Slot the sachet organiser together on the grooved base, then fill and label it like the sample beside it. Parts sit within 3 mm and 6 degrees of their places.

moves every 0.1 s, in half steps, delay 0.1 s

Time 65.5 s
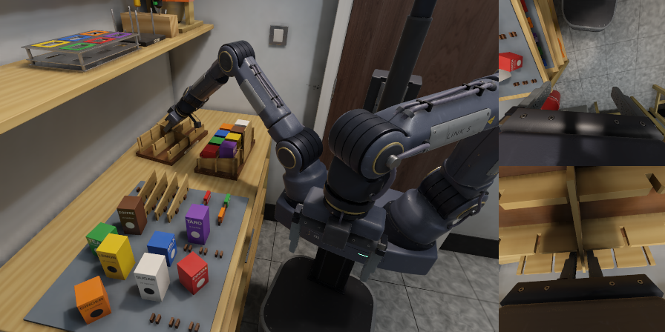C535 R412645528440576523464500407018e492553470 L536602325500600500590500456110e608533354

R502432485499506498508
R502454460497514497500
R500478438496524495500
R499490419496530493500e490474424 L502500499
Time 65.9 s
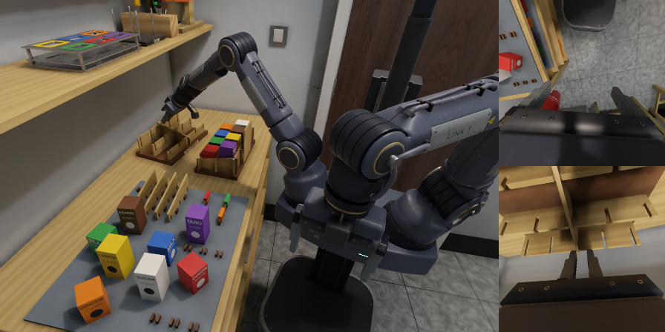C535 R412636521444578528455500411018e492546459 L536602325500600500590500456110e608533354

R497496412496532493500e487480423
R494498408496536493500e485486421
R491496405494536493500e482492420
R490496401492538494500e482498418
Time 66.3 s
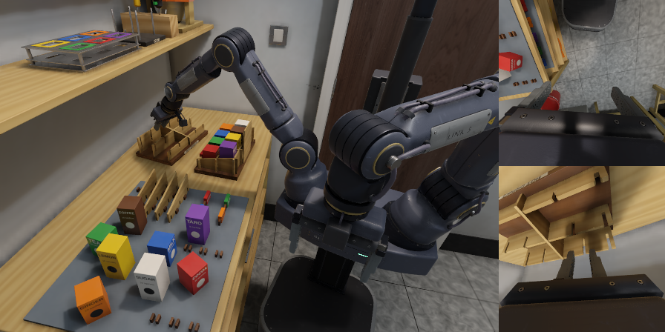C535 R411635502456582537435500424026e489543443 L536602325500600500590500456110e608533354

R490496401492538494500e480506418
R488496397494540493500e480510418
R490496395493540496500e483514422
R491496392491540496500e484518428
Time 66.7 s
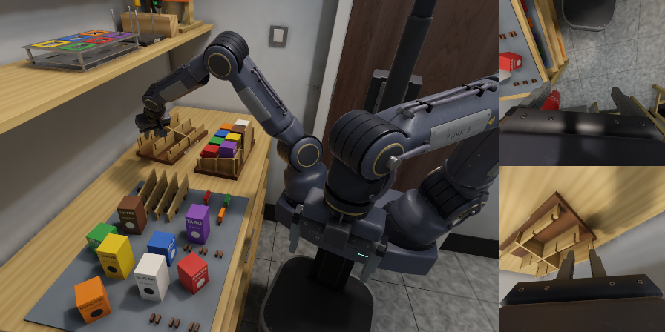C535 R408635481471585544417500444026e486544426 L536602325500600500590500456110e608533354

R493496392491540496500e486522435
R498496393491540496500
R501496390491540496500
R506496393489538497500
